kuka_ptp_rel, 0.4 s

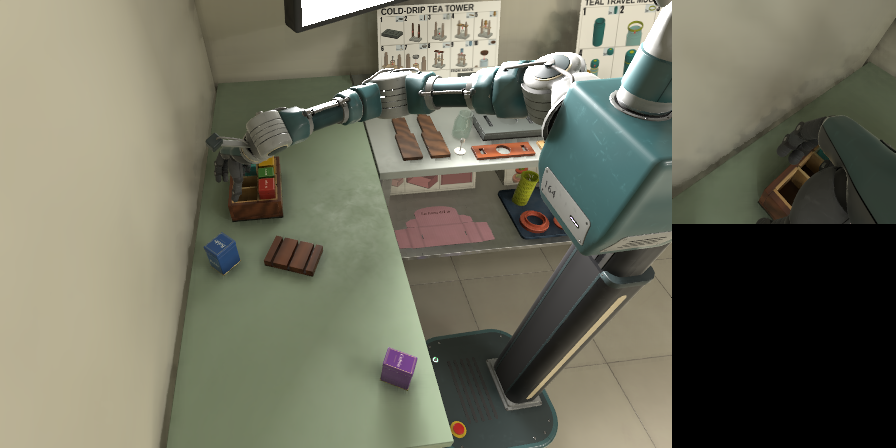R joints 60 45 -58 82 29 -83 104, 687 -314 132, 31 14 -94, 39 -92 -1, 63, tips 15 8 125, 24 86 125, 6 86 125, -10 40 66, -21 39 60. Torso joints 705. Base. Camera 544 430 787, -10 -66 -74, -99 15 0

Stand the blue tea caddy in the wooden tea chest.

PTP_REL {A1 0.27, A2 -6.10, A3 -2.13, A4 -1.03, A5 0.48, A6 7.58, A7 -7.60}
